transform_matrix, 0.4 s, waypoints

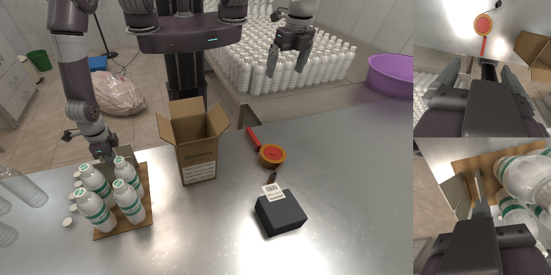R 445 -385 143, 0 1 -100, 100 -1 0, 2. L 450 213 391, 0 0 -100, 0 -100 0, 94. Base. Camera 952 -189 690, -68 19 -71, 28 96 -1
right matrix: 0.007 1.000 -0.004 0.445 1.000 -0.007 0.007 -0.385 0.007 -0.004 -1.000 0.143; gripper: 0.002
left matrix: 1.000 0.000 -0.002 0.450 0.000 -1.000 0.001 0.213 -0.002 -0.001 -1.000 0.391; gripper: 0.094
base: 0.000 0.000 0.000

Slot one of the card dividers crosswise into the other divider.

right matrix: 0.414 0.910 0.001 0.441 0.910 -0.414 0.002 -0.386 0.002 0.000 -1.000 0.303; gripper: 0.000
left matrix: 1.000 0.000 -0.002 0.450 0.000 -1.000 -0.001 0.213 -0.002 0.001 -1.000 0.391
